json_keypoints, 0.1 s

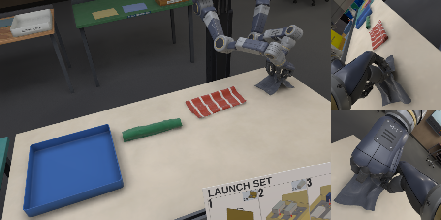R 580 30 70, -6 -1 -100, -10 100 -1, 0, tips 15 37 125, 23 51 126, 6 53 125, -10 43 56, -22 42 51. L 503 22 72, 6 1 -100, -9 100 0, 0, tips 12 -39 124, 23 -53 125, 6 -54 125, -10 -43 56, -22 -42 51. Base. Camera 1661 -906 916, -77 19 -60, 31 95 -10
{"right": {"points": [586.7, 31.5, 190.3, 580.5, 19.8, 70.6, 578.6, 39.9, 70.4], "thumb": [15.5, 36.5, 124.9], "index": [23.2, 51.0, 125.8], "middle": [5.6, 52.6, 124.8], "ring": [-10.2, 43.0, 55.9], "little": [-22.0, 41.5, 50.7]}, "left": {"points": [495.6, 20.8, 191.3, 502.3, 31.9, 71.6, 504.2, 12.0, 71.5], "thumb": [12.4, -38.8, 124.4], "index": [23.0, -53.2, 124.8], "middle": [6.0, -54.1, 125.4], "ring": [-10.3, -43.0, 55.8], "little": [-22.1, -42.1, 50.9]}, "base": [0.0, 0.0, 0.000]}

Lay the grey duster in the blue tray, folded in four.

{"right": {"points": [587.0, 30.8, 237.7, 580.7, 19.2, 118.0, 578.8, 39.2, 117.8], "thumb": [16.7, 53.4, 119.2], "index": [21.3, 43.0, 122.6], "middle": [5.4, 46.8, 122.1], "ring": [-10.8, 42.9, 55.1], "little": [-21.5, 41.5, 50.6]}, "left": {"points": [494.6, 20.4, 238.8, 500.9, 31.6, 119.1, 502.8, 11.7, 119.0], "thumb": [16.6, -55.1, 118.5], "index": [21.9, -47.7, 122.7], "middle": [5.4, -45.6, 121.2], "ring": [-10.8, -42.8, 55.3], "little": [-21.7, -42.1, 50.8]}, "base": [-0.1, 0.0, 0.000]}
